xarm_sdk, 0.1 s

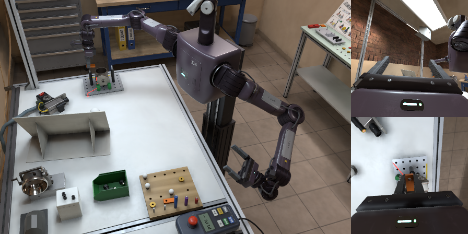R 371 -705 183, 10 -8 -99, -31 -95 5, 21. L 250 443 319, 45 -69 57, -84 -55 0, 110. Base. Camera 958 1021 1282, -45 -61 -65, -82 57 3
right.set_servo_cartesian([371.3, -705.4, 183.0, 177.4, -6.7, -17.9])
right.set_gripper_position(166)
left.set_servo_cartesian([250.0, 442.8, 319.3, 0.1, -55.5, 123.0])
left.set_gripper_position(850)
base.move(0.0, 0.0, 0.0)

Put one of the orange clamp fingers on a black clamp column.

right.set_servo_cartesian([367.2, -714.1, 174.3, 178.8, -2.2, -17.7])
right.set_gripper_position(99)
left.set_servo_cartesian([250.2, 442.6, 319.4, 0.2, -55.4, 122.9])
